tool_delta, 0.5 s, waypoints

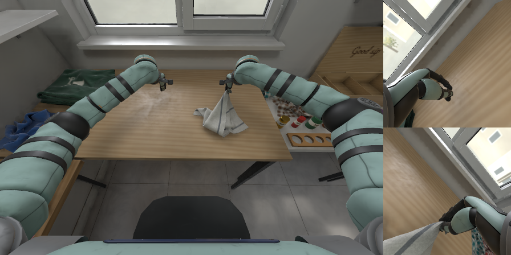R 179 414 522, 0 100 7, 2 -7 100, 0, tips 8 30 105, 18 39 105, 4 46 106. L -142 414 526, 0 100 7, -1 7 -100, 0, tips 13 -44 103, 18 -55 105, 3 -37 103. Base. Head 0 49. Camera 1381, 0 82 58, 100 0 0

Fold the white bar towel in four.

R501494487500500500500t511542475i497475484m500484491 L501504498500500500510t497517503i500495500m499487503 B500500500 E499500
